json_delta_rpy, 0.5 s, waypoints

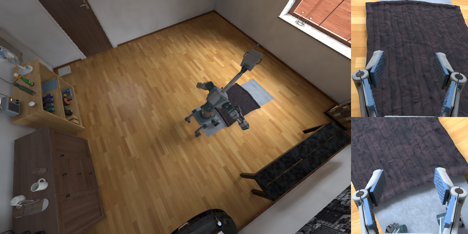R 494 -206 448, 53 5 -85, -39 -87 -30, 70. L 574 214 382, 88 -17 -44, -15 -99 8, 70. Base. Camera -823 -533 2246, 17 37 -91, 87 -49 -3

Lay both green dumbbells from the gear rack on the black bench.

{"right": {"position": {"x": 26.0, "y": 90.5, "z": 115.1}, "rotation": {"roll": -7.7, "pitch": -6.0, "yaw": 19.5}}, "left": {"position": {"x": -51.6, "y": -104.6, "z": 170.9}, "rotation": {"roll": -4.3, "pitch": 23.7, "yaw": 2.6}}, "base": {"forward": 0.1, "left": 0.0, "turn_left": 0.0}}
